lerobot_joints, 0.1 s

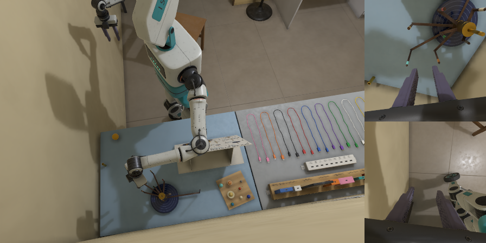R joints 85 110 -66 128 -76 104 -41, 240 -460 301, 0 0 -100, -87 49 0, 52. L joints 71 62 -64 82 -105 86 22, 556 441 208, 23 2 -97, -9 100 0, 34. Torso joints 399. Base. Camera 393 752 1395, -18 -37 -91, -85 53 -5
{"right_j1.pos": 85.0, "right_j2.pos": 110.2, "right_j3.pos": -65.5, "right_j4.pos": 127.6, "right_j5.pos": -76.3, "right_j6.pos": 104.4, "right_j7.pos": -41.2, "right_grip.pos": 40, "left_j1.pos": 71.3, "left_j2.pos": 61.9, "left_j3.pos": -63.8, "left_j4.pos": 82.1, "left_j5.pos": -105.2, "left_j6.pos": 85.6, "left_j7.pos": 22.3, "left_grip.pos": 26, "t1.pos": 399.2, "forward.pos": 0.0, "left.pos": 0.0, "turn_left.pos": 0.0}

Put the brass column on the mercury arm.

{"right_j1.pos": 85.0, "right_j2.pos": 110.3, "right_j3.pos": -65.5, "right_j4.pos": 127.5, "right_j5.pos": -76.2, "right_j6.pos": 104.4, "right_j7.pos": -41.3, "right_grip.pos": 40, "left_j1.pos": 69.5, "left_j2.pos": 56.5, "left_j3.pos": -64.9, "left_j4.pos": 83.1, "left_j5.pos": -109.8, "left_j6.pos": 80.8, "left_j7.pos": 27.5, "left_grip.pos": 26, "t1.pos": 399.1, "forward.pos": 0.0, "left.pos": 0.0, "turn_left.pos": 0.0}
